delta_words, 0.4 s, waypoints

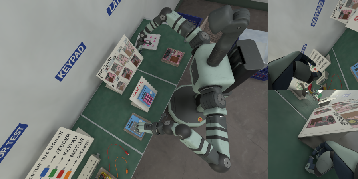R -155 1095 817, 0 100 0, -76 0 -66, 4, tips 15 27 90, 15 52 91, 6 36 63, -8 34 55. L -124 809 71, -50 86 -15, 86 46 -21, 11, tips 13 -23 104, 12 -56 105, 5 -36 62, -8 -34 55. Base. Camera 1093, -17 91 37, 98 19 0

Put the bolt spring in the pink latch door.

R right 0 close 4t500502500i501492500m500500500r500500500 L right 0 close 1t500500500i500500500m500500500r500500500 B500500500
